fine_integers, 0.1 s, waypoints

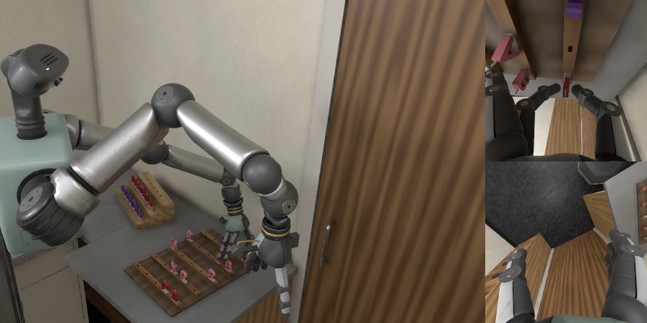R 501 -453 1297, 0 0 -100, 0 100 0, 126, tips 0 -75 145, 23 74 147, 0 74 147, -23 74 147. L 700 106 928, 8 -39 -92, 94 32 -6, 17, tips 0 18 145, 23 -98 133, 0 -16 146, -23 -102 129. Base. Camera 101 -1130 2006, 38 81 -45, 92 -40 5
50127,-45291,129665,2,-31397,-29,12610,0,-7531,14509,2303,7363,14674,0,7363,14674,-2303,7363,14674,69985,10554,92771,16217,22985,-4073,1694,0,1824,14466,2303,-9781,13334,0,-1640,14639,-2303,-10233,12935,0,0,0

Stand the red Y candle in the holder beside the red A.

50140,-45288,129659,2,-31406,-20,12610,0,-7528,14510,2303,7360,14675,0,7360,14675,-2303,7360,14675,70040,10442,92745,16218,22982,-4075,910,0,1424,14466,2303,-10249,12896,0,-1240,14639,-2303,-10225,12944,18,39,-11
